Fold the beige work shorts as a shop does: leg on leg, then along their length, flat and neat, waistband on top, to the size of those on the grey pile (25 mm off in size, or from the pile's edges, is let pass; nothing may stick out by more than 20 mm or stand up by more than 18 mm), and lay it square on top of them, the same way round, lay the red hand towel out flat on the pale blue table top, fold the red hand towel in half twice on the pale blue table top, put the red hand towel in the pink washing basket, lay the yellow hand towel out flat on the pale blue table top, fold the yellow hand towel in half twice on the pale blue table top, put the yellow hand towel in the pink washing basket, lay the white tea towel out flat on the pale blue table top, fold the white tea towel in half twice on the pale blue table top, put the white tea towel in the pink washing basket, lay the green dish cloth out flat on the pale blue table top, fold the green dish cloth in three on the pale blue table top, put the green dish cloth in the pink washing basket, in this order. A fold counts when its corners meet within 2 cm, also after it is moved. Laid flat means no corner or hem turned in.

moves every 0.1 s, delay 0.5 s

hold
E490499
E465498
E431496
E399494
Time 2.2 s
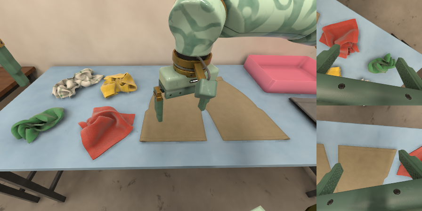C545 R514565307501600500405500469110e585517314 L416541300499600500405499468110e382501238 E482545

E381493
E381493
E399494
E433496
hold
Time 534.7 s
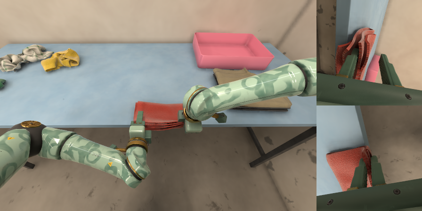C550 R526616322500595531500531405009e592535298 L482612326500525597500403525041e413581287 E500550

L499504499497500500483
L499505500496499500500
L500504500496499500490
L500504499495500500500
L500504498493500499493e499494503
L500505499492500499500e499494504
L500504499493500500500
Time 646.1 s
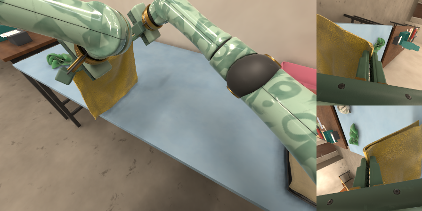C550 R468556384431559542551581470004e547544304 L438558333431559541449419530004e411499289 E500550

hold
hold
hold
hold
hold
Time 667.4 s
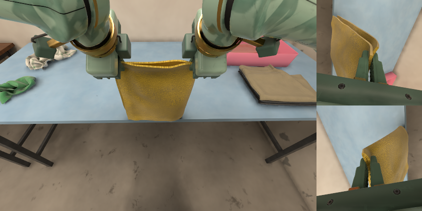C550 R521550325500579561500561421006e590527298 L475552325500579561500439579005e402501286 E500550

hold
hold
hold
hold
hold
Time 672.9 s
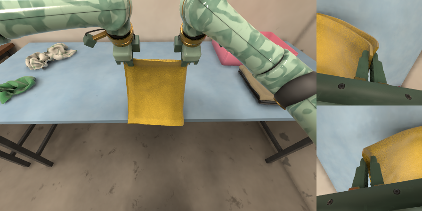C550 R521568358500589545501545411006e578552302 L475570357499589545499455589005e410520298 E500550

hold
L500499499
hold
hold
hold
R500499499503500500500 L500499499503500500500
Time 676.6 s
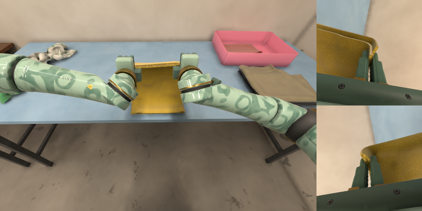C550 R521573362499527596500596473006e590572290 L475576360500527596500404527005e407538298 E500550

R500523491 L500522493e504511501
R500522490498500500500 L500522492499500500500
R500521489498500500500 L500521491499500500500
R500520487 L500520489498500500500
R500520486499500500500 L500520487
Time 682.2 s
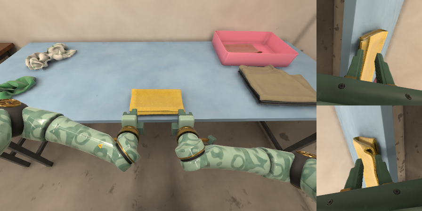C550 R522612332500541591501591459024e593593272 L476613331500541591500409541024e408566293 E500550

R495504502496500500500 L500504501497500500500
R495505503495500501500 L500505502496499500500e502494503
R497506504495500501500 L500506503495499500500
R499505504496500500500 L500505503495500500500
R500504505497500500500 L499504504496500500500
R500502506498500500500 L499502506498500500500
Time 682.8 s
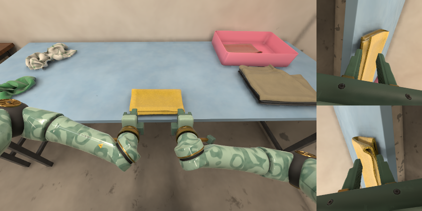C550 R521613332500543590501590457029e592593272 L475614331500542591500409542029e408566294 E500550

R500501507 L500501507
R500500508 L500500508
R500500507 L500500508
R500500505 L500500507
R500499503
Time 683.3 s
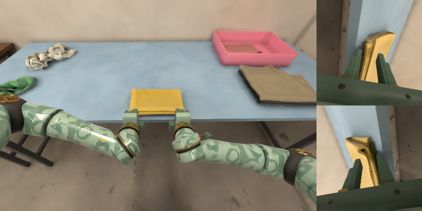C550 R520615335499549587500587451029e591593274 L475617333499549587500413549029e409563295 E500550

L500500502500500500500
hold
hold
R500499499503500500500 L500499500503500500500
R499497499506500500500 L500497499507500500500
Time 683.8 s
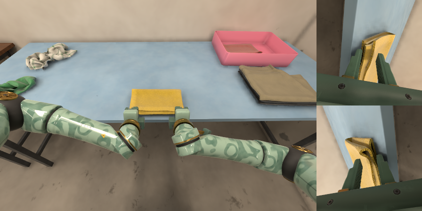C550 R520616338500550587500587450029e590592275 L475617337499549587500413549029e409562296 E500550

R499495498511500500500e502500499 L500495498511500501500
R499493498514500500500 L500493497514500501500
R500492499516500500500 L500493497515500500500
R500493498515499500500 L500493498516501500500e504513497
R500494498513499500500 L500494498513501500500e504510498
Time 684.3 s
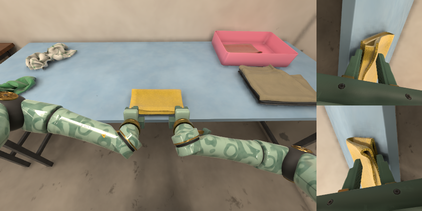C550 R519615338500546589500589454029e590592275 L475617337499546589500411546029e409563295 E500550

R500496499509500500500 L500496498509500500500e503508498
R500498499505500500500 L500498499505500500500
R500499499
hold
hold
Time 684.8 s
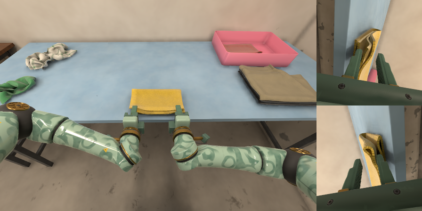C550 R519612338499524597500597476029e591593274 L475614336500524597500403524029e410569293 E500550

R500500501 L500499501
R500500503 L500499503
R500500505 L500499506
R500500506500500500497 L500500507
R500499507500501500497 L500500508
R500499507 L500500508500499500497
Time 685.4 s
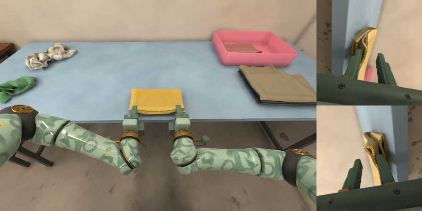C550 R519611338499518598500598482029e591593273 L475613336500518598500402518029e411571293 E500550

R500500507 L499499508
R501500507 L500499507
R500500505 L500500506
R500500504 L500500504
L500499502
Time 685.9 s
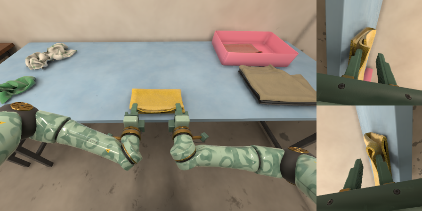C550 R519611341500518598500598482026e590593274 L475613340499518598500402518029e412569294 E500550

hold
hold
R500500496 L500500497
R501500493 L500501494500501500500
R501500492501499500500 L500501492
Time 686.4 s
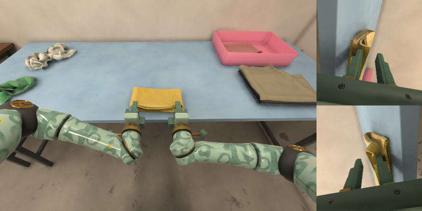C550 R519612344500518598500598482026e589592275 L475613343499518598500402518026e412568294 E500550

R500500493 L500500493
L500500496
R500499498
hold
hold
hold
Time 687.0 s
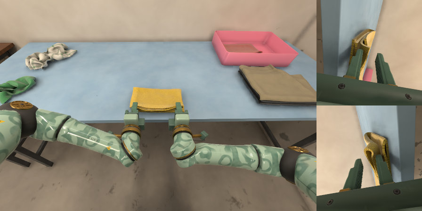C550 R520612341499517599500599483026e590593274 L475613340500518598500402518026e412569294 E500550

R499502500499500500491 L500501499499500500491
R499504501497501500483 L500503499498500500483e502497502
R500504500497501500500 L500503499
R500503500498500500495 L500503500499500500495
R500502499 L500503499499500500500
R500502499 L500502499
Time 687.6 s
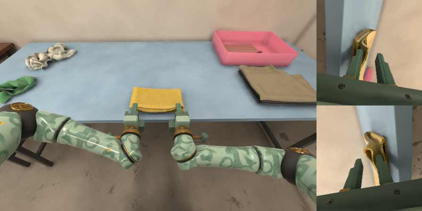C550 R519612341499518598500598482025e590593274 L475614340500518598500402518025e412569294 E500550

hold
hold
R500499499500500500490
Re499497503
hold
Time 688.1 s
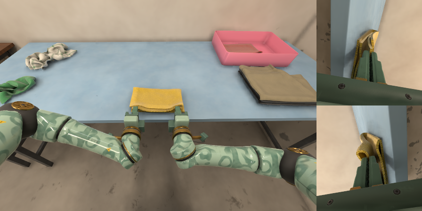C550 R519614341500521598500598479003e590593274 L475615339500520598500402520003e412569294 E500550

hold
hold
R499499497 L500499497
R499499494 L501498494
R500498491 L501498491
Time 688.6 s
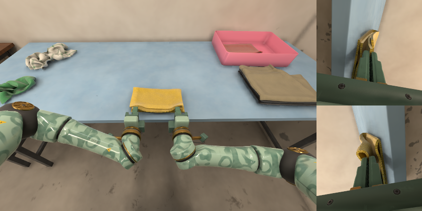C550 R519614341500520598500598480003e590592274 L475616340500520598500402520003e412569294 E500550

R501498489 L500498489
R500498487 L500498489
R500499487 L500499488499500500500
R500499488 L500500488
R500499487 L500500488500500500500
R500500486 L500501488501500500500
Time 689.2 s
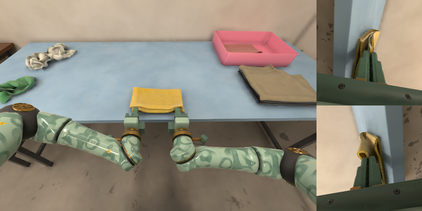C550 R519614338500521598500598479003e590594273 L476615337500520598500402520003e412571293 E500550

R500501487501500500500 L500501488502500500500e501508496
R500502487502500500500 L501502487502500500500e502508496
R500503487502500500500 L501503488
R500504489502500500500 L500504489502500500500
R500505490502500500500 L500505490502500500500
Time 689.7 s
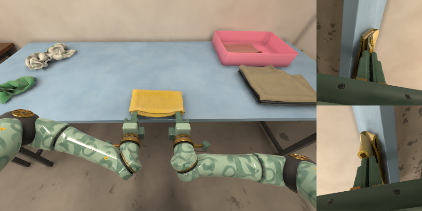C550 R519613331500521598500598479003e591596269 L475615331500521598500402521003e410575290 E500550

R500506492502500500500 L500507492502500500500
R500508493502500500500 L500508493502500500500
R500508496502500500500e499501499 L500508495502500501500
R500506497502500500500e499500501 L500507497502500501500
R500503499
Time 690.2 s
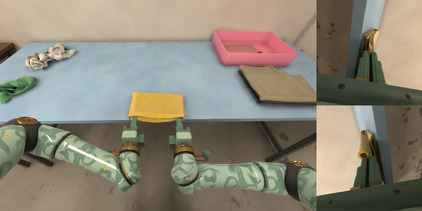C550 R519615326499518598500598482003e591598266 L475616325500518598500402518003e411578288 E500550

L500501499
hold
hold
R500498500500500500510
R500496500500500500517
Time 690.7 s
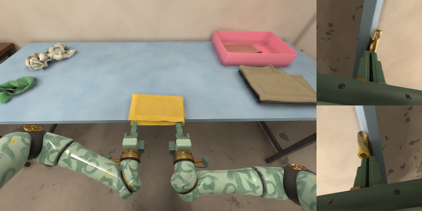C550 R519619323500514599500599486003e591599265 L476621322499514599500401514003e412583286 E500550

R501494500
R501493498499500501500
R499494492495500501500
R496495487490500500496
R493491491487500499500
R490486500486501500495
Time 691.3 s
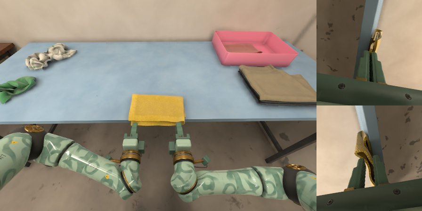C550 R519618323499514599500599486020e591599265 L476621322499514599500401514003e412583286 E500550

R487484505486501500500
R485485507486500500500e478504509
R484490508487499500500e477503510
R485496510488500500496e477503509
R485500513488500500500
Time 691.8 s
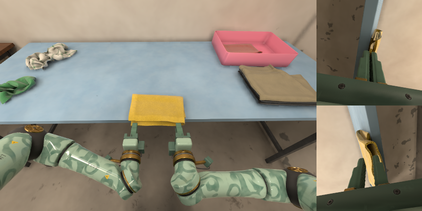C550 R517614319499529596500596471011e589601264 L476621322499514599500401514003e412583286 E500550

R485501517488500500500
R485502520489500500500
R485502520489500500495
R487501518489500500500
R488501516489500500500
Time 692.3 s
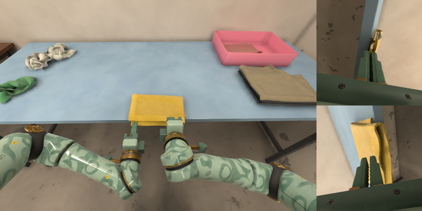C550 R509609324499552586500586448005e577603268 L476621322499514599500401514003e412583285 E500550

R491504511490500500500
R493506507492500500500e490495507
R496509503494500500500
R498512501
R500508500499500500500
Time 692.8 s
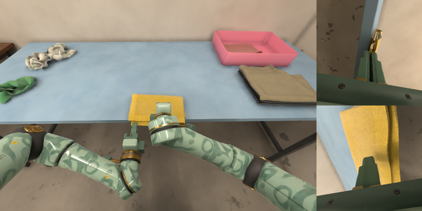C550 R502610333500567574500574433000e567601273 L476621322499514599500401514003e412583285 E500550

hold
R500500499
hold
hold
hold
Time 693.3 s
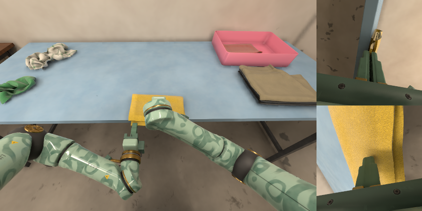C550 R499615337500576565500565424000e562599276 L476621322499514599500401514003e412583286 E500550

hold
R501499499
R502499499
R504500498
R505500498
R505500498499500500500
R505500497
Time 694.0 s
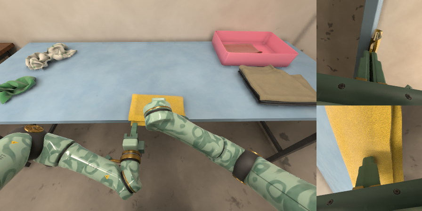C550 R499615337500576565500565424000e562600276 L476621322499514599500401514003e412583286 E500550

R505500497
R505500497
R504500498
R503499499
R501499499
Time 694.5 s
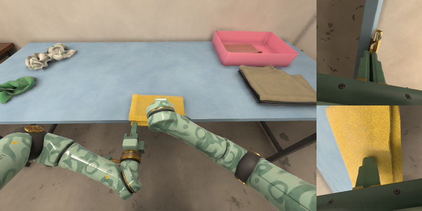C550 R501615336499577564500564423000e563600275 L476621322499514599500401514003e412583286 E500550

hold
hold
hold
hold
R500495500498499499510
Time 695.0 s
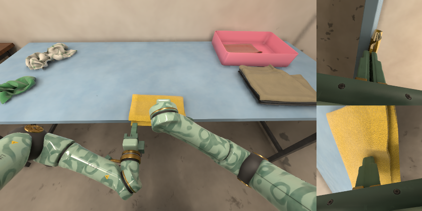C550 R503615335500577564500564423000e565601274 L476621322499514599500401514003e412583286 E500550

R499490499496499499524
R498490498494500500500
R497493495493500500527
R497496490493500500500e486502497
R496498486493500500527e485504494
R496499485493500499500e484505492
R496499487494500500507
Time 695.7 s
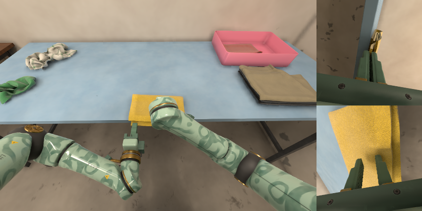C550 R503612335499580560501560420024e562601274 L476621322499514599500401514003e412583286 E500550

R496503492496500500500
R497507497
R497515499499500500500
R498521499
R499521499
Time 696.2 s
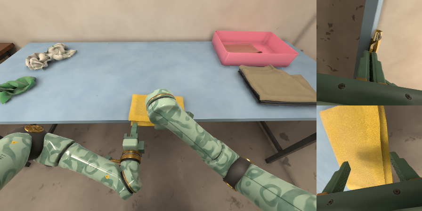C550 R501612328499587549501549413085e554603271 L476621322499514599500401514003e412583286 E500550

R499516499500500500500
R499509500
hold
hold
hold
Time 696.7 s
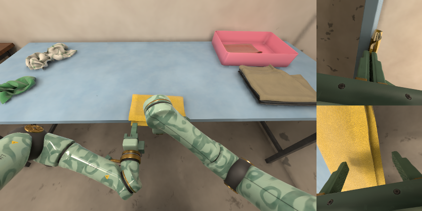C550 R499620327500588547501547412085e557603271 L476621322499514599500401514003e412583286 E500550

hold
R501499499
R502499498
R503500498
R504500498
R505500498
R505500497500501500500
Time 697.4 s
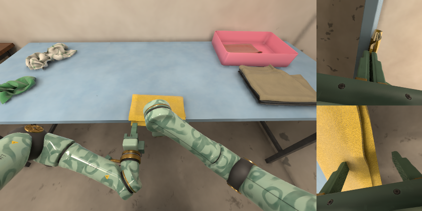C550 R499622328500588547501547412085e558603271 L476621322499514599500401514003e412583286 E500550

R505500497
R504499498
R503499498
R502500499
R501500499
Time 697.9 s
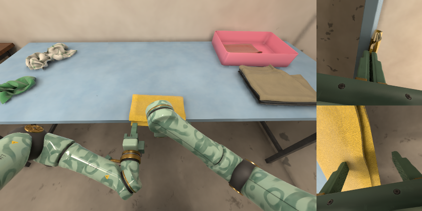C550 R501622327500588547501547412085e559604270 L476621322499514599500401514003e412583286 E500550

hold
hold
hold
hold
R502493500503500500497
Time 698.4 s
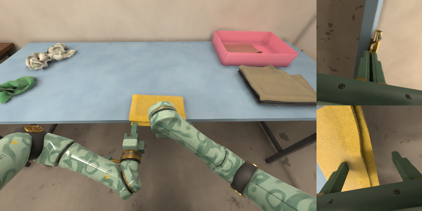C550 R503622326500588547501547412085e560604269 L476621322499514599500401514003e412583286 E500550

R503487500507500500491
R504485499512500500500
R505487497515500500490
R505492495517500501500
R504496493518500501490
R504499492518500500500
R503499491517500500489
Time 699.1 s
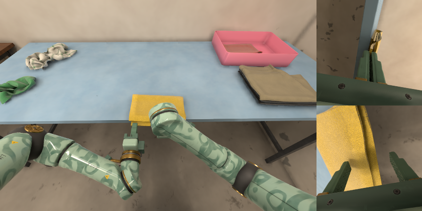C550 R504618326500583556501556417076e563605269 L476621322499514599500401514003e412583286 E500550

R503500492517500500500
R503500494517500500492
R503500496518500500500
R502499498518500500491e509496503
R501500499518500500500
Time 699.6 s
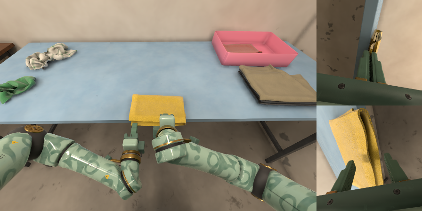C550 R506616323500564577500577436046e572605267 L476621322499514599500401514003e412583286 E500550

R501500500517500500495
R501500500514500500500
R501500499510500500500
R500500499505500500500
R500500500502500500500
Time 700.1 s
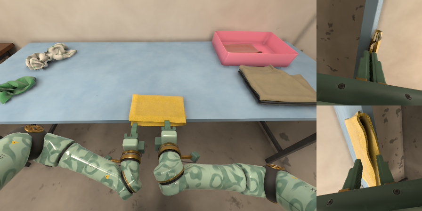C550 R507616320500533594500594467028e579603266 L476621322499514599500401514003e412583286 E500550

hold
hold
hold
R500499501
R500499503501500500500
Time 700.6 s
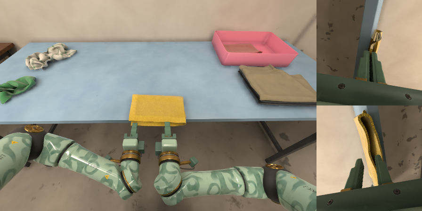C550 R507616320500518598500598482023e579603266 L476621322499514599500401514003e412583286 E500550

R500500505502499500500
R500500507502499500497
R500500508502500500500
R499500508
R499500509501500500500
R500500510
R500500508
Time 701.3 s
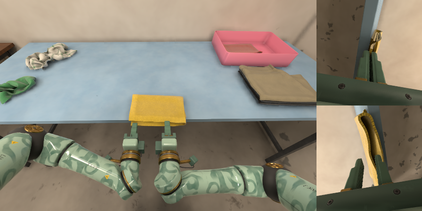C550 R507616322499516599500599484023e580603267 L476621322499514599500401514003e412583286 E500550

R500500506500500500491
R500501503
R500501501500500500496e500497504
R500502499
R500502499500500500495
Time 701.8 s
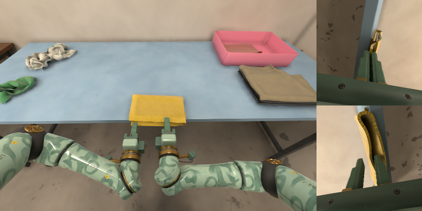C550 R507616327499514599500599486020e579601270 L476621322499514599500401514003e412583286 E500550

R500502499
R500502499
hold
hold
hold
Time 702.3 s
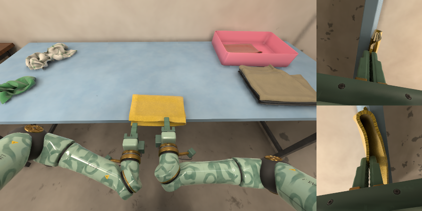C550 R507617328499514599500599486003e579600271 L476621322499514599500401514003e412583286 E500550

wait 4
R501499499
R502499499
R504499499
R504499498
R505498498
R505498498
